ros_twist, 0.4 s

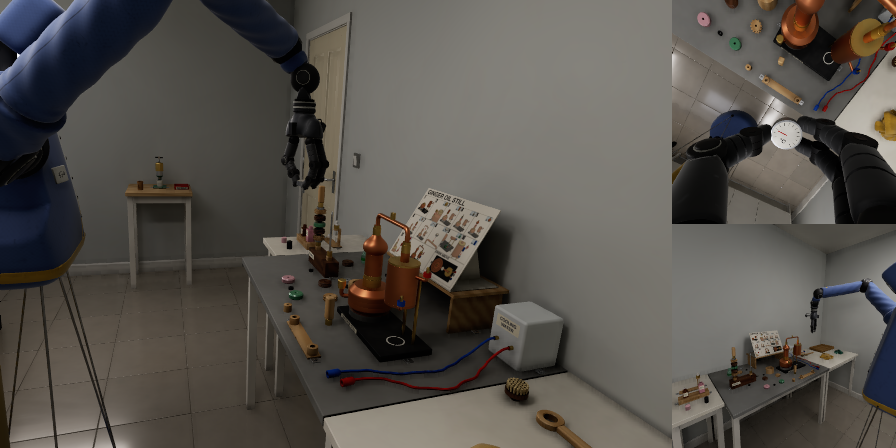R 752 -185 483, 3 -2 -100, 49 -87 3, 27, tips 0 -25 175, 15 26 178, -15 24 177. Base. Camera 418 -1335 656, 35 91 -23, 94 -34 7

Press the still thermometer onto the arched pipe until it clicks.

twist: {linear: {x: 0.001, y: 0.000, z: -0.001}, angular: {x: 0.00, y: 0.00, z: 0.00}}
gripper: {position: 0.012}
thumb: {thumb_x: 0.000, thumb_y: 0.000, thumb_z: 0.000}
index: {index_x: 0.000, index_y: 0.000, index_z: 0.000}
middle: {middle_x: 0.000, middle_y: 0.000, middle_z: 0.000}
cmd_vel: {linear: {x: 0.218, y: 0.000}, angular: {z: 0.000}}
